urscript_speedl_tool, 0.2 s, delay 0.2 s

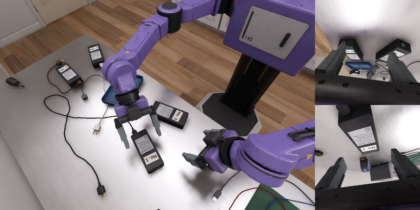R -77 502 207, 24 77 -60, 93 0 37, 94. L 90 491 172, -40 82 41, -72 0 -70, 87. Camera 594, -5 84 54, 100 6 0

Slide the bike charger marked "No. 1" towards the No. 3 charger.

speedl(in_tool([0.014, 0.000, 0.048, 0.00, 0.00, 0.00]), a=5) # right
rq_move(0) # right
speedl(in_tool([0.000, 0.000, 0.000, 0.00, 0.00, 0.00]), a=5) # left
rq_move(20) # left
